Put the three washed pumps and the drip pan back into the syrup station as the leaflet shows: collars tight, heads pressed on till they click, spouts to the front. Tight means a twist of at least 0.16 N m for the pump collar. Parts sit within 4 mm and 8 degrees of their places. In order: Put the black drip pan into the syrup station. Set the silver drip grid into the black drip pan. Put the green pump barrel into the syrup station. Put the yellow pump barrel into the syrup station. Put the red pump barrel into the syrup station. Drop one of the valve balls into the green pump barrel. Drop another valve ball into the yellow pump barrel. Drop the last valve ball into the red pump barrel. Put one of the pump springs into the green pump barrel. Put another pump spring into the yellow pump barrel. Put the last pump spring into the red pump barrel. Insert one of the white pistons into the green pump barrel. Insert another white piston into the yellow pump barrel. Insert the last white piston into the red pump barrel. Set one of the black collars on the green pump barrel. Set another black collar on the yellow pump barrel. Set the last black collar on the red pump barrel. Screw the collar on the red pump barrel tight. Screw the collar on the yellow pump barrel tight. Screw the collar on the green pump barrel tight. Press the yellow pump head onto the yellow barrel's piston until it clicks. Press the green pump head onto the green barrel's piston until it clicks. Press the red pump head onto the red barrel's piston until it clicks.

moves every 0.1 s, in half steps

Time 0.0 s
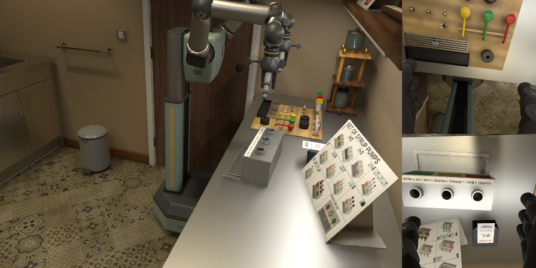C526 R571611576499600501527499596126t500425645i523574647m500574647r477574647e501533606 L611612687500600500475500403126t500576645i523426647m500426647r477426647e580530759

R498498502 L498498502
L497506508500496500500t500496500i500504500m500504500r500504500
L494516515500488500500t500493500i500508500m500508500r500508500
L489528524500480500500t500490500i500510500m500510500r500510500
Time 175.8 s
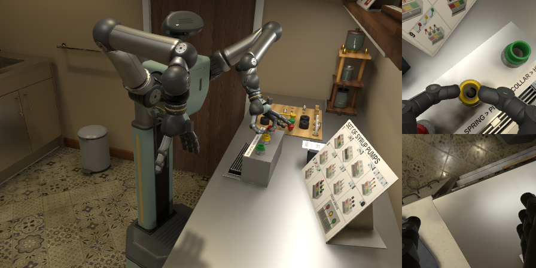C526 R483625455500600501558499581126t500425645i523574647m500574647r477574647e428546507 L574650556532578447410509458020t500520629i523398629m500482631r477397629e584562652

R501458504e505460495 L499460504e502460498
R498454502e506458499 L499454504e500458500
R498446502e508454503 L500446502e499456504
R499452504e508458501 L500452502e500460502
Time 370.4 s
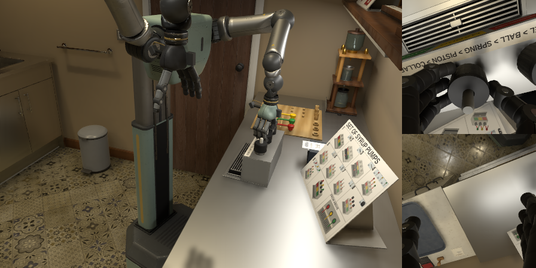C526 R484579455500600501558500581126t500425645i523574647m500574647r477574647e428501507 L573654557500600500576500565047t500532644i523475645m500468646r477474645e588545620

L498498498498606500500t500487497e484472486
L496498499500606500500
L496498499500606500500
L494498499498606500500m500510498
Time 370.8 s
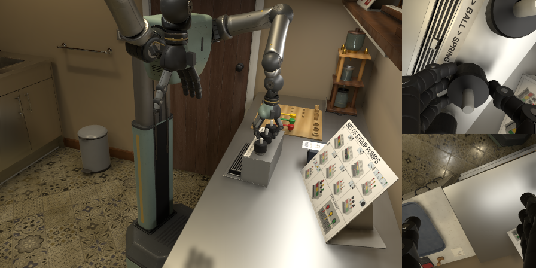C526 R484580455500600501558499581126t500425645i523574647m500574647r477574647e428501507 L574654557500600500600500492047t500532645i523476645m500467647r477474646e585539618

L494498499498608500500e493492493
L494498499498606502500e500502498
L494498499498606502500e497502494
L492498501498606500500e499506496
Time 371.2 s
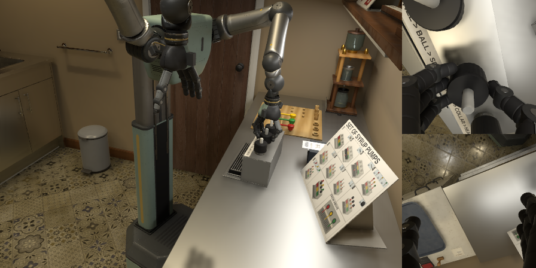C526 R484580455500600501558499581126t500425645i523574647m500574647r477574647e428501507 L574654557500600500564500423047t500532644i523476645m500467647r477474646e584538617

L492498501500606500500e497502494
L492498501500606500500e499504496
L492498503498606500500e500502498
L493498505498606502500e502504500
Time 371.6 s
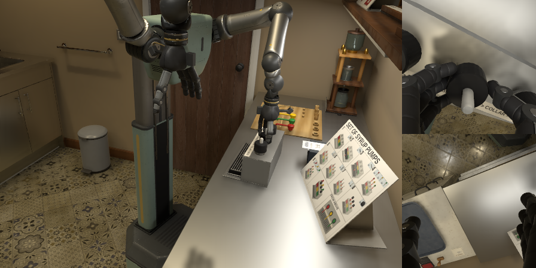C526 R483580454500600501558499581126t500425645i523574647m500574647r477574647e428501507 L574654556501600500490500401047t500531644i523476645m500467647r477474646e584538617

L493498505500606502500e502506500
L495498505500604500500e499506496
L495498505498606500500e500504498
L495498505498606502500t500489498i500501500r500503499e500500500
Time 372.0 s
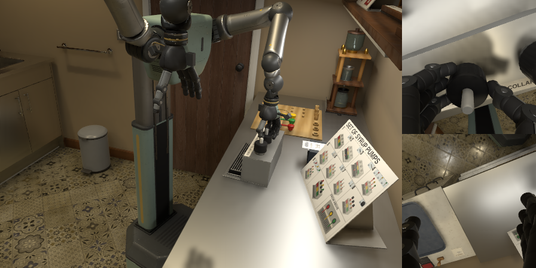C526 R483580454500600501558499581126t500425645i523574647m500574647r477574647e428501507 L573655556501600500422500438047t500531644i523476645m500466647r477474646e584538617

L497498506500604502500e502506500
L497498506500598500500
L499498504498560500500
L499498504500522500500
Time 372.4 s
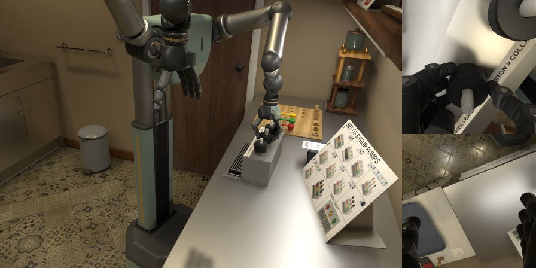C526 R483580455500600501558499581126t500425645i523574647m500574647r477574647e428501507 L573655556500600500400500498047t500531645i523476645m500466647r477474646e583537616

L499498504500504500500
hold
Lt500492498m500509499
Lt500497500m500503500r500501500
L499498504500498500500t500501500i500499500m500499500r500499500
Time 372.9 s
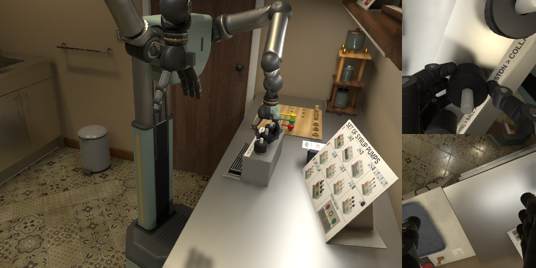C526 R483580455500600501558499581126t500425645i523574647m500574647r477574647e428501507 L573655556500600500400500500047t500531645i523476645m500466647r477473646e583537616

L499498504500496500500
L499500504500496502500t500501500i500498500m500499500r500499500
L501500504500494502500t500501500r500499500
L501498504500488500500t500503500i500496500m500497500r500497500
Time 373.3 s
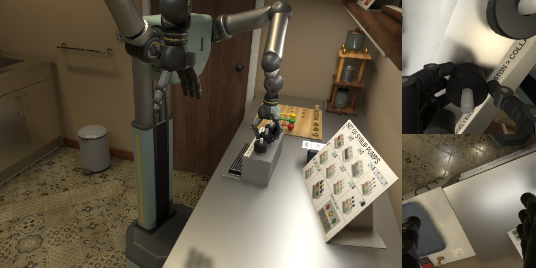C526 R483580455500600501558499581126t500425645i523574647m500574647r477574647e428501507 L573655556500600500400500496050t500533645i523474645m500464647r477472646e583538616

L499498504500472500500t500507500i500491501m500494500r500492501
L498498502500452500500t500510500i500488501m500493500r500490501
L500498502500426500500t500507500m500496500
L500498502500404498500m500499500r500495500
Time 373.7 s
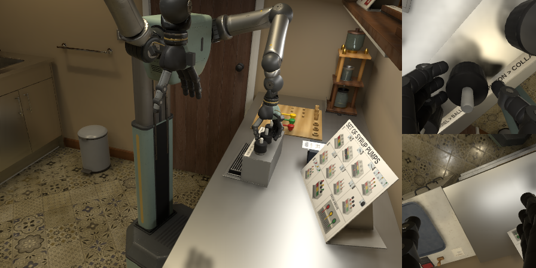C526 R483580455500600501558499581126t500425645i523574647m500574647r477574647e428501507 L573654556500600500408500461064t500540645i523464646m500459647r477463647e585540618

L500500502500396498500t500501500m500501500
L500498502500396500500i500498500m500502500
L499498504500396500500
L499500504500396500500
